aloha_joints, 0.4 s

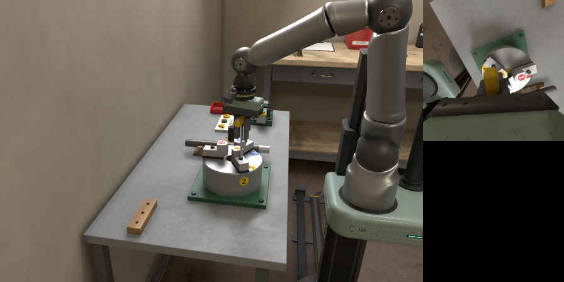R joints 21 9 -76 117 11 61 93, 32 -386 215, 1 0 -100, -26 -96 0, 17. Torso joints 418. Base. Camera 1021 -273 677, -88 -18 -44, -20 98 0
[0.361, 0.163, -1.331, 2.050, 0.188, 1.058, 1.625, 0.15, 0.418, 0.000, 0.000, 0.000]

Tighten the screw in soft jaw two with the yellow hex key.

[0.267, 0.306, -1.515, 2.050, 0.343, 1.095, 2.229, 0.00, 0.418, 0.000, 0.000, 0.000]
